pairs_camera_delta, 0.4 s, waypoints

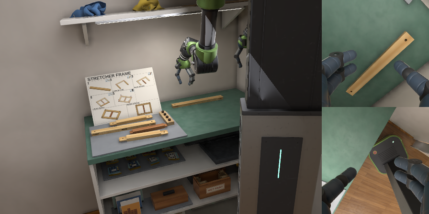R 438 -213 1334, 14 93 34, 79 10 -61, 58, tips 0 -38 145, 12 37 146, -12 37 146. L 151 -154 1625, 14 93 33, -76 -11 64, 57, tips 0 38 146, 12 -36 146, -12 -36 146. Base. Camera 662, -9 -92 -38

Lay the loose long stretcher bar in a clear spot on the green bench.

R: position x=+9 y=+86 z=+36 grip=-1 thumb thumb_x=+0 thumb_y=+0 thumb_z=-1 index index_x=+0 index_y=+0 index_z=+0 middle middle_x=+0 middle_y=+0 middle_z=+0 | L: position x=+9 y=+87 z=+36 rotation rx=+0.0 ry=+0.0 rz=+0.1 grip=+1 thumb thumb_x=+0 thumb_y=+0 thumb_z=+0 index index_x=+0 index_y=+0 index_z=+0 middle middle_x=+0 middle_y=+0 middle_z=+0 | base forward=+0 left=+0 turn_left=+0.0
